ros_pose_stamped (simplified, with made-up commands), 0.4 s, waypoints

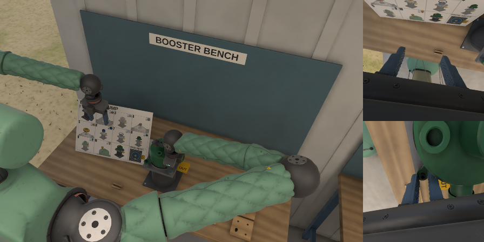R 572 -239 943, 7 6 -100, 99 7 8, 18. L 618 145 1062, 0 0 -100, -1 -100 0, 68. Base. Camera -151 -510 1997, 68 22 -70, 34 -94 4
right_pose: {position: {x: 0.5725, y: -0.2389, z: 0.9428}, orientation: {x: 0.679, y: 0.733, z: 0.049, w: 0.005}}
right_gripper: {position: 0.0177}
left_pose: {position: {x: 0.6180, y: 0.1451, z: 1.0617}, orientation: {x: 1.000, y: -0.003, z: 0.001, w: 0.000}}
left_gripper: {position: 0.0683}
base: {forward: 0.0000, left: 0.0000, turn_left: 0.000}

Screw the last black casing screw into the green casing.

right_pose: {position: {x: 0.5689, y: -0.2451, z: 1.0087}, orientation: {x: 0.642, y: 0.765, z: 0.050, w: 0.004}}
right_gripper: {position: 0.0297}
left_pose: {position: {x: 0.6171, y: 0.1452, z: 1.0620}, orientation: {x: 1.000, y: -0.005, z: 0.000, w: 0.001}}
base: {forward: 0.0000, left: 0.0001, turn_left: 0.001}
